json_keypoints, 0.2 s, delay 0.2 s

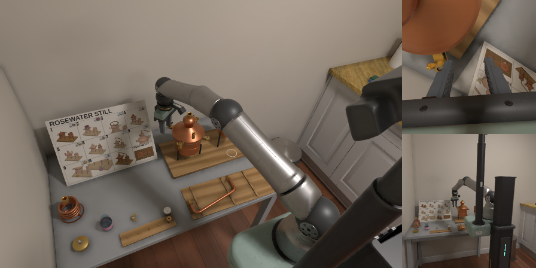R 704 218 199, 0 -1 -100, -63 77 -1, 41. Base. Camera -132 495 1038, 62 -35 -70, -41 -91 9
{"arm": {"points": [704.2, 219.1, 319.1, 723.8, 194.5, 199.3, 685.0, 242.1, 198.9]}, "base": [0.0, 0.0, 0.000]}

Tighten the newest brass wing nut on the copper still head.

{"arm": {"points": [739.0, 214.9, 318.7, 758.6, 191.2, 198.7, 719.8, 238.4, 198.6]}, "base": [-0.1, 0.0, 0.000]}
